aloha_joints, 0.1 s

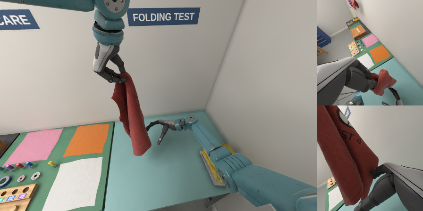R joints 31 9 -14 54 84 -70 -19, 479 -50 216, -41 78 -47, 89 47 0, 94, tips 15 -8 124, 21 101 125, 4 101 125. L joints 133 8 -117 81 -61 86 -20, 483 43 567, 25 -42 -87, 2 -90 43, 0, tips 20 -39 125, 21 -52 126, 5 -39 121. Torso joints 508. Base. Head -10 42. Camera 103 -15 772, 73 -13 -67, -18 -98 0
[2.330, 0.135, -2.051, 1.414, -1.060, 1.504, -0.355, 0.00, 0.020, -0.039, 0.125, 0.021, -0.052, 0.126, 0.005, -0.039, 0.121, 0.536, 0.149, -0.242, 0.938, 1.466, -1.214, -0.327, 0.98, 0.015, -0.008, 0.124, 0.021, 0.101, 0.125, 0.004, 0.101, 0.125, 0.508, 0.000, 0.000, 0.000, -0.176, 0.733]

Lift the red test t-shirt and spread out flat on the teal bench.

[2.330, 0.135, -2.050, 1.415, -1.061, 1.504, -0.355, 0.00, 0.021, -0.079, 0.102, 0.017, -0.021, 0.109, 0.005, -0.034, 0.117, 0.496, 0.127, -0.256, 0.995, 1.443, -1.183, -0.297, 0.98, 0.015, -0.008, 0.124, 0.021, 0.101, 0.125, 0.004, 0.101, 0.125, 0.508, 0.000, 0.000, 0.000, -0.176, 0.734]
